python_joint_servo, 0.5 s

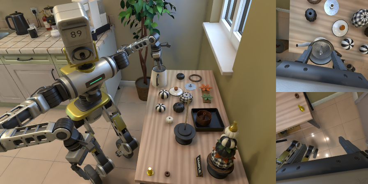R joints 111 72 -103 126 -88 76 -155, 395 -247 164, 26 15 -96, 49 -87 0, 108. L joints 114 142 -81 132 85 -109 19, 119 516 166, 17 13 -98, 54 -84 -2, 64. Torso joints 320. Base. Camera 840 -356 831, -59 52 -62, 70 71 -8
right.servo_j([1.936, 1.252, -1.790, 2.201, -1.528, 1.333, -2.704])
right.gripper.move(0.108)
left.servo_j([1.991, 2.484, -1.418, 2.301, 1.492, -1.905, 0.329])
left.gripper.move(0.064)
torso.move(0.320)
base.move(0.000, 0.000, 0.000)

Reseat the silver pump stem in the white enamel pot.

right.servo_j([1.939, 1.252, -1.788, 2.200, -1.524, 1.336, -2.705])
left.servo_j([1.880, 2.485, -1.372, 2.275, 1.604, -1.913, 0.311])
left.gripper.move(0.026)
torso.move(0.319)
